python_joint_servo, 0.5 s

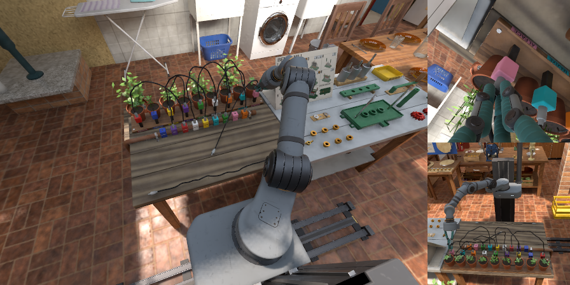R joints 45 -14 64 54 25 41 -146, 774 -359 126, 60 3 -80, -79 18 -59, 10. Torso joints 766. Base. Head -17 54. Camera 10 148 790, 56 -17 -81, -29 -96 0
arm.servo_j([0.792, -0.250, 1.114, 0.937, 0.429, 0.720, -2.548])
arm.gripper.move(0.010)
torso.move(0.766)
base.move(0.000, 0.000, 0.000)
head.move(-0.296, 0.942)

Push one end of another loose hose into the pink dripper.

arm.servo_j([0.788, -0.243, 1.100, 0.939, 0.406, 0.741, -2.537])
arm.gripper.move(0.027)
